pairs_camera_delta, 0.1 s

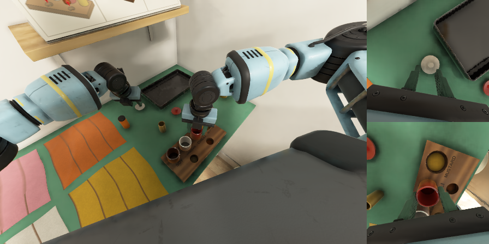R 53 35 493, 0 59 81, 98 17 -12, 47. L -232 -89 594, 1 26 97, 100 0 -1, 34. Base. Head -19 54. Camera 478, 0 -58 -81

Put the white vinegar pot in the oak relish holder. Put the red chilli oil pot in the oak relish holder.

R: position x=+0 y=+3 z=+4 grip=-6 | L: position x=+0 y=+0 z=+0 | base forward=+0 left=+0 turn_left=+0.0
